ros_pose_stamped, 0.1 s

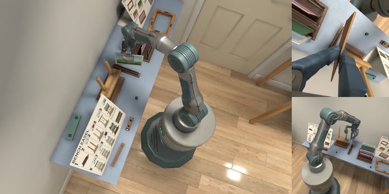R 381 -396 237, 1 7 -100, 13 99 7, 3. Base. Camera 428 329 1525, -10 -33 -94, -99 5 9
pose: {position: {x: 0.3810, y: -0.3958, z: 0.2368}, orientation: {x: 0.066, y: 0.997, z: 0.034, w: 0.003}}
gripper: {position: 0.0030}
base: {forward: 0.0000, left: 0.0000, turn_left: 0.000}

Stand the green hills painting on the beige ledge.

pose: {position: {x: 0.3741, y: -0.3757, z: 0.2764}, orientation: {x: -0.021, y: 0.999, z: 0.040, w: -0.009}}
gripper: {position: 0.0000}
